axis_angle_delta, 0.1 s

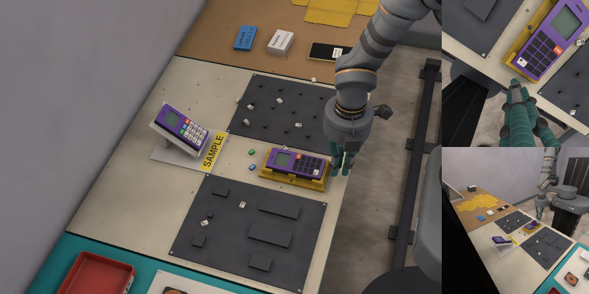R 333 -70 818, 1 0 -100, 98 -18 1, 13. Camera 265 735 1830, 27 -59 -76, -94 -34 -7

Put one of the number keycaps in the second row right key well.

position: 1.2 -0.9 1.3; rotation: 0.00 0.00 -1.00 2.3; gripper: 1.0
